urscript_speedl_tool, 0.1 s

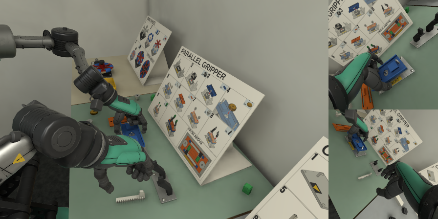R -82 362 296, -1 100 0, 66 0 75, 40, tips 15 19 124, 21 74 126, 4 74 125, -12 75 122, -28 77 109. L -102 463 570, 0 100 0, -97 0 -24, 44, tips 15 -6 124, 15 -88 125, 6 -43 74, -10 -40 65, -22 -40 59. Base. Camera 1342, 1 55 84, 100 -2 0

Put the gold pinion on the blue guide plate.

speedl(in_tool([0.000, 0.000, 0.000, 0.00, 0.00, 0.00]), a=5) # right
rq_move(147) # right
set_thumb([0.000, 0.000, 0.000]) # right
set_index([0.000, 0.000, 0.000]) # right
set_middle([0.000, 0.000, 0.000]) # right
set_ring([0.000, 0.000, 0.000]) # right
set_little([0.000, 0.000, 0.000]) # right
speedl(in_tool([0.000, -0.001, -0.062, 0.00, 0.00, 0.00]), a=5) # left
rq_move(138) # left
set_thumb([0.000, 0.000, 0.000]) # left
set_index([0.000, 0.000, 0.000]) # left
set_middle([0.000, 0.000, 0.000]) # left
set_ring([0.000, 0.000, 0.000]) # left
set_little([0.000, 0.000, 0.000]) # left
set_base([0.000, 0.000, 0.00])
